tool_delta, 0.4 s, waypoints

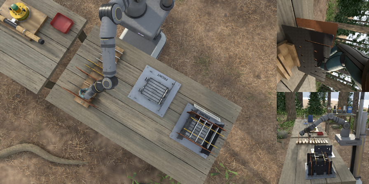R -309 1007 154, -66 64 39, -51 0 -86, 0, tips 13 34 104, 18 43 106, 2 43 105. Base. Camera 1919, 0 99 14, 100 0 0

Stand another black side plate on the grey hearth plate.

R495500495500500500501t505532480i497475486m502488493 B500500500
